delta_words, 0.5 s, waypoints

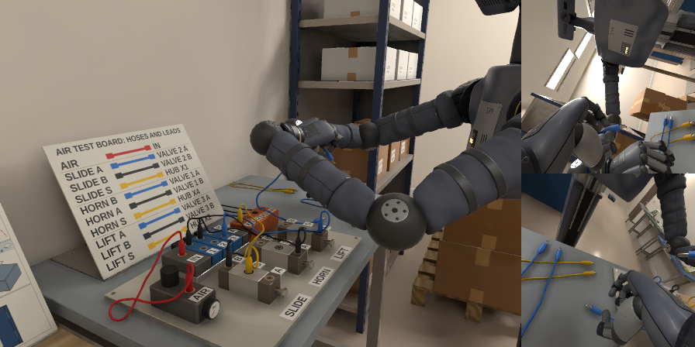R 167 357 1018, 0 100 -1, 59 -1 -81, 14, tips 17 27 107, 17 68 108, 6 44 74, -10 40 66, -21 39 60. L 167 195 944, 32 59 74, -80 58 -12, 0, tips 18 -35 106, 18 -56 109, 7 -45 63, -10 -42 56, -22 -41 51. Base. Camera 1251, 0 25 97, 100 0 0

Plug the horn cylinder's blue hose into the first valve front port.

R down 59 tipaway 1 ccw 4 open 1t500500500m500500500r500500499l500500500 L right 0 close 1t502480487i505520484m500500500r500500500l501501501 B500500500
